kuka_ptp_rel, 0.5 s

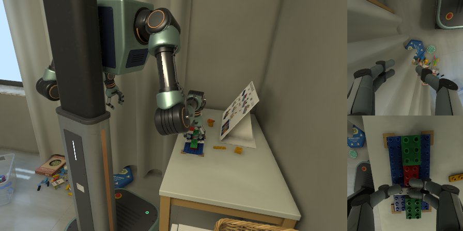R joints -30 24 123 21 -83 83, 291 -297 37, 13 4 -99, 34 -94 1, 14, tips 0 -16 130, 12 15 131, -12 14 129. L joints -30 8 130 0 -80 -1, 332 278 75, 34 9 -94, -94 13 -33, 43, tips 0 31 145, 12 -30 147, -12 -30 147. Torso joints 730. Base. Camera -579 -663 569, 80 45 -40, 51 -86 6

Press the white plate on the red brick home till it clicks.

R: PTP_REL {A1 0.36, A2 -1.74, A3 -2.94, A4 -1.10, A5 2.06, A6 -1.89}
R: GRIP(15.2)
R: SET_middle({middle_x 0.0, middle_y 1.2, middle_z 0.7})
L: PTP_REL {A1 0.15, A2 -0.19, A3 -0.01, A4 -0.13, A5 -0.19, A6 -0.15}
